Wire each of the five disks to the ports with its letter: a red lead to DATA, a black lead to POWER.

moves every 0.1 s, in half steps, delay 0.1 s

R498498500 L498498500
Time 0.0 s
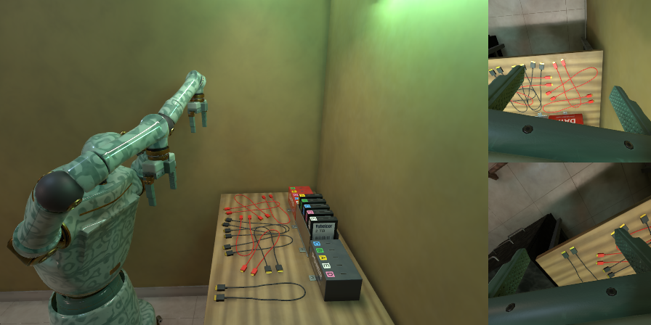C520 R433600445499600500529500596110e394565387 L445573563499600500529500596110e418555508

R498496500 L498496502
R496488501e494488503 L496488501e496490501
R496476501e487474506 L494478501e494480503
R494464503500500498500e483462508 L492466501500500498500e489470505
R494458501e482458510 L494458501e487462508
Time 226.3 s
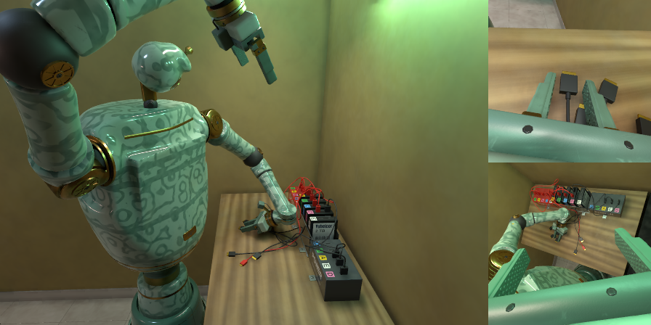C520 R507505406539578550546531416110e435495338 L493673511417547529533500594036e506598536

hold
hold
hold
hold
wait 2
L503476499499504496500
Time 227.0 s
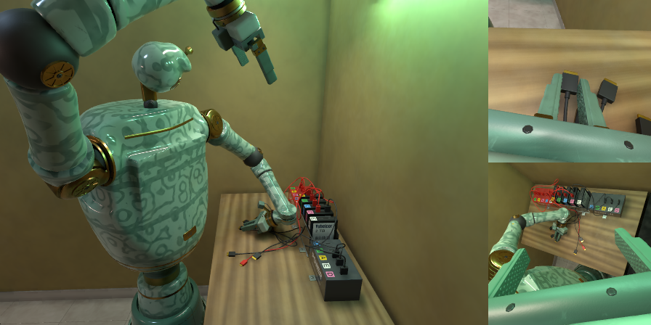C520 R507505406539578550546531416110e435495338 L493673511417547529533500594021e506598536

L505450497497508491500e503464530
L513428498493514483500e505444544
L522420496489518476500e508434542
L532426491486518472500e508436534
L540438485484518472500
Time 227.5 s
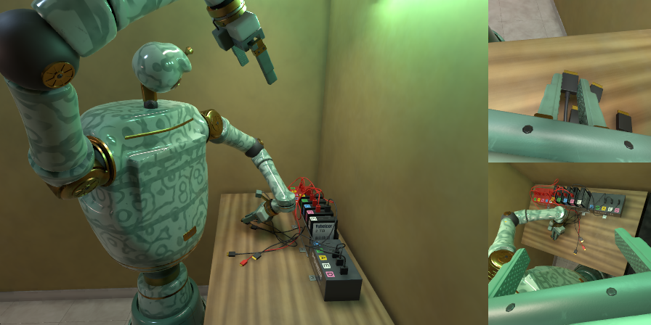C520 R507505406539578550546531416110e435495338 L496660510427559534542500591021e508587544

L543450482484520472500
L548456480484520472500
L550462480483522474500
L552464481484526478500
L551468485485530483500
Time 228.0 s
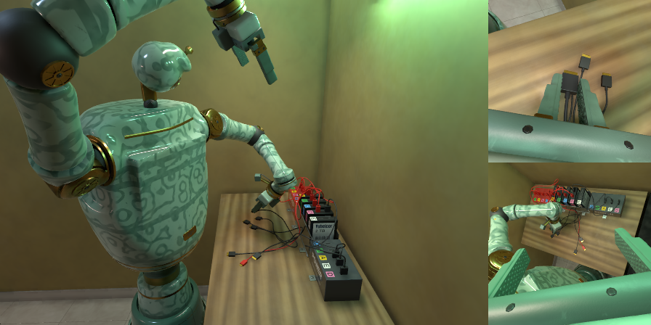C520 R507505406539578550546531416110e435495338 L508647505451580534558501582021e509576548

L550470486486534485500
L550474488487536488500
L549476490488536490500
L545478491490536493500
L542480492492536493500
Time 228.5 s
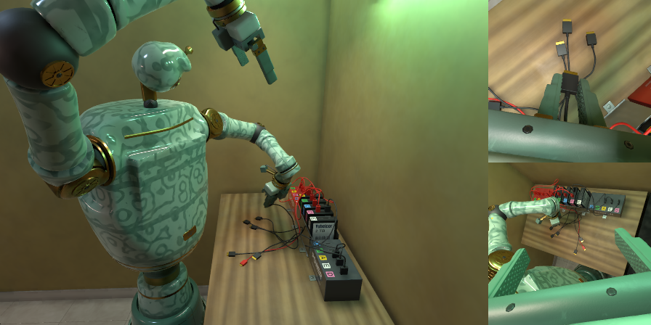C520 R507505406539578550546531416110e435495338 L522639502472590535580501560021e511574548

L540482492492538493500
L537484491491538495500e498508499
L532486491490538497500
L528488492490538497500
L523490493490538497500
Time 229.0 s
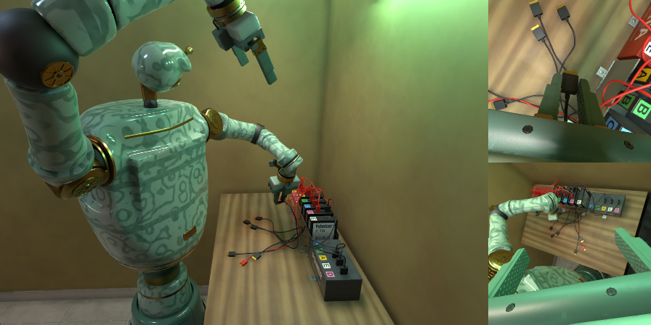C520 R507505406539578550546531416110e435495338 L532635499488593534595501530021e511574547

L518492491490536497500
L514494490492536500500
L512494489492538500500
L510494488492538500500
L509494486492538500500
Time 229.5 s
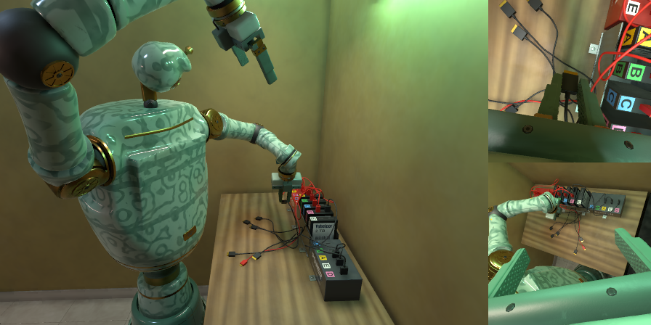C520 R507505406539578550546531416110e435495338 L537633497500596528600501496021e510574549

L507496485493538502500
L507496485495540503500e493512502
L509496486495538503500
L507496485495538503500
L507494483493538502500
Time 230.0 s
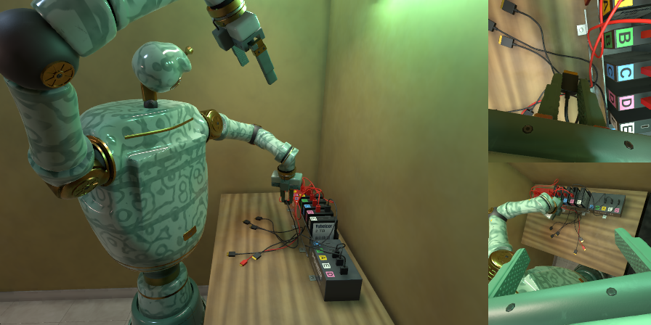C520 R507505406539578550546531416110e435495338 L539632493507598520592501462021e509576549

L505496483495540503500
L505496483495538503500
L505498483495538503500
L505498483494538505500
L505496483496538505500
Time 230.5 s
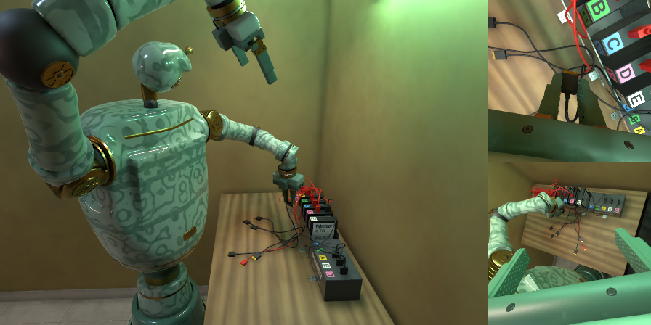C520 R507505406539578550546531416110e435495338 L541631489511599512574500432021e508577549

L503496482496538505500e499520491
L503498482496538505500
L502498480496538507500
L502498480496538507500
L501498477498538508500
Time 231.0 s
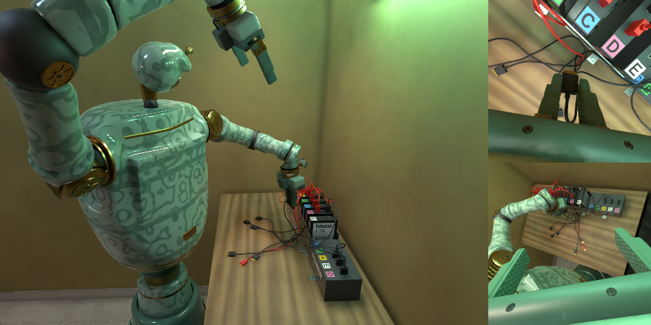C520 R507505406539578550546531416110e435495338 L542631484508600505546501411021e508581547

L500500475498538508500
L498500472497538510500
L499502470498538512500
L499502468498538512500
L498502466498536512500
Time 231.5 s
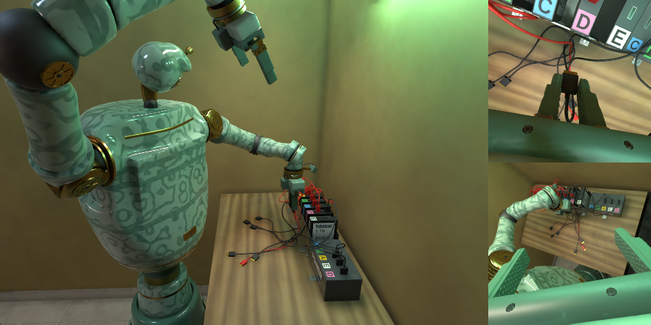C520 R507505406539578549546531416110e435495338 L542631478501600501512501401021e511586541

L498502466501536511500e521524460
L499504468501536511500
L499504470503538511500
L500502475503538511500
L500502479503536511500
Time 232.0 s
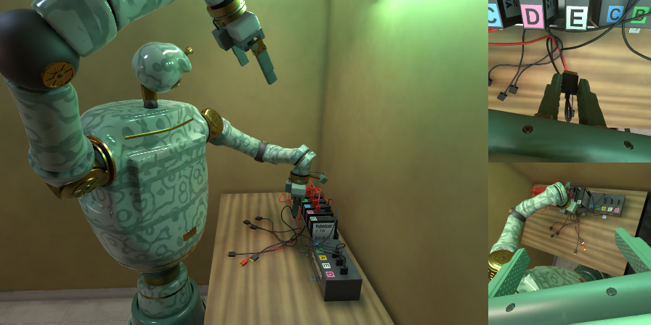C520 R507505406539578549546531416110e435495338 L542632469491600503478501402021e517591531

L501502484503536511500e524492472
L504502487505536510500e527484473
L508502488506538508500e527480473
L510502488506538508500e525482472
L513500492506536508500e525480472
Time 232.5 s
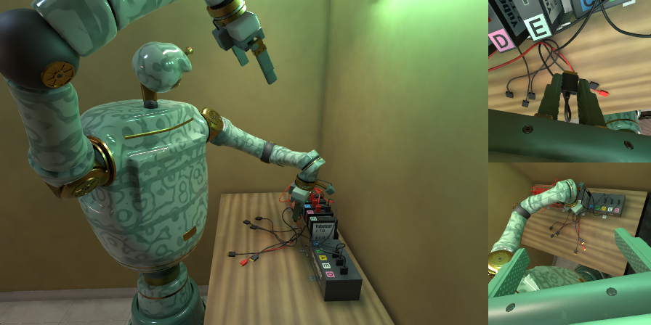C520 R507505406539578549546531416110e435495338 L543633465484598510450501413021e523589524

L515500492508536509500e528476471
L518500491508538507500e529472469
L520500490508538507500e527472469
L524500491508536507500e523476467
L526500491509536505500e519482466
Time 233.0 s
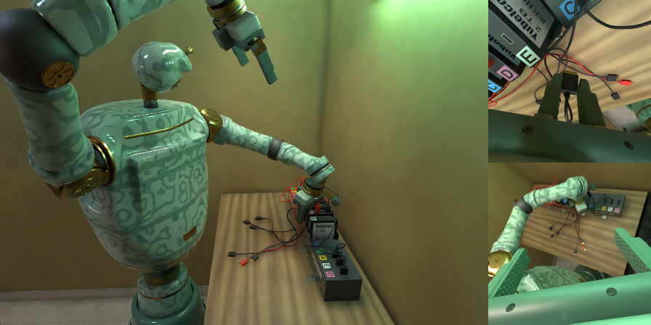C520 R507505406539578549546531416110e435495338 L547634462482595524421501438021e530582516

L527500494509538505500e519482466
L527500494510538503500e518480468
L530500493510538503500e515484467
L532500493510538503500e512486468
L533500496510536501500e510488469
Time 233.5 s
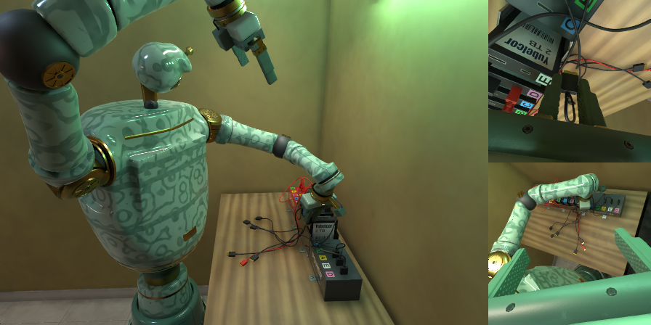C520 R507505406539578549546531416110e435495338 L554634460488592536406501465021e535578507

L533500496511536499500e508488473
L533502496508534500500e505496477
L528516496506522500500
L524532497
L518540495500502500500
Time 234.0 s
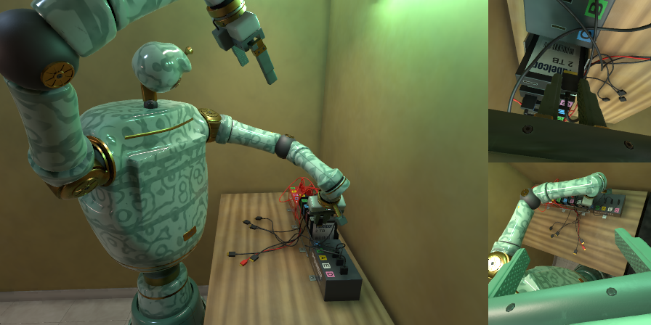C520 R507505406539578550546531416110e435495338 L563636459500589546400501497021e537576500

L517538493
L519532485
L524524478
L522512477
L517504480
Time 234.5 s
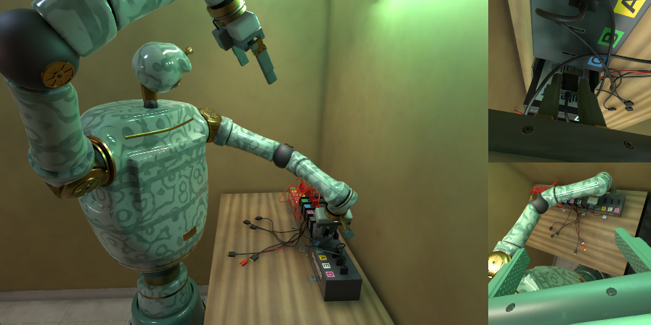C520 R507505406539578549546531416110e435495338 L569645456499588547400500498021e535583492

L510500488
hold
hold
hold
hold
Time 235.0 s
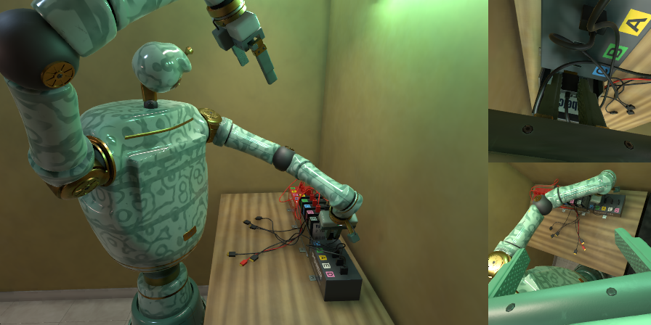C520 R507505406539578550546531416110e435495338 L571646453500589546400501498021e534584489

hold
hold
L498500499
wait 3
L496502499503502503500
L494508498505502506500
L496510499
L498512499
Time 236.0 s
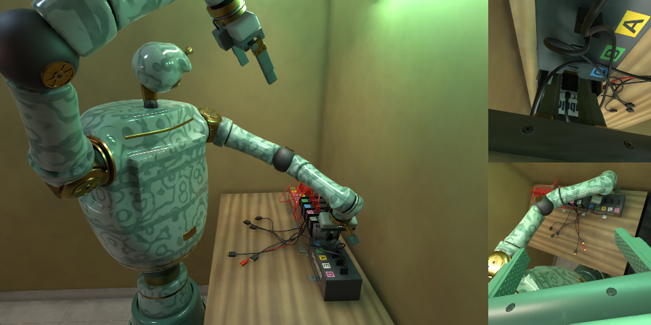C520 R507505406539578550546531416110e435495338 L571647453498588548400498499021e534584487

L498514499
L498516499
L500518500
L500522500
L500528500
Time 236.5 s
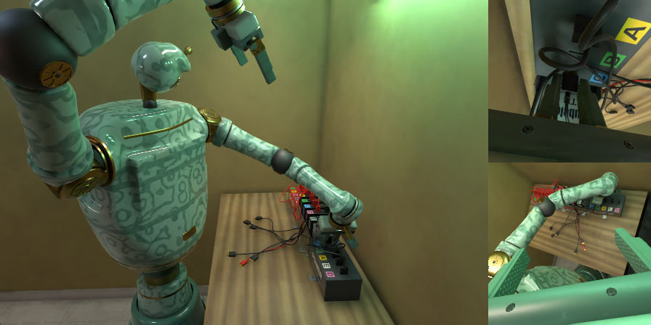C520 R506505406539578550546530416110e435495338 L570649453499587549400499499021e533586485

L500530500
L499526502
hold
hold
L499522502
